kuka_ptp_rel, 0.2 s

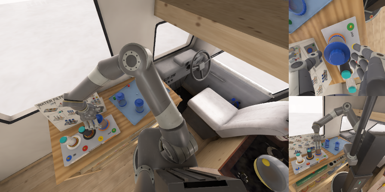R joints -29 46 51 102 -60 63 -107, 279 503 197, 0 0 -100, -99 -15 0, 94, tips 0 -60 176, 30 58 178, 0 57 178, -30 58 178. Torso joints 842. Base. Camera 10 154 898, 55 -2 -84, -5 -100 0

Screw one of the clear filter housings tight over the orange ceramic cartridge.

PTP_REL {A1 -0.08, A2 -0.09, A3 -0.07, A4 0.00, A5 0.14, A6 -0.01, A7 0.37}
GRIP(84.9)
SET_thumb({thumb_x 0.0, thumb_y 7.2, thumb_z 0.1})
SET_index({index_x 0.0, index_y -6.6, index_z 0.0})
SET_middle({middle_x 0.0, middle_y -8.1, middle_z 0.1})
SET_ring({ring_x 0.0, ring_y -6.9, ring_z 0.0})
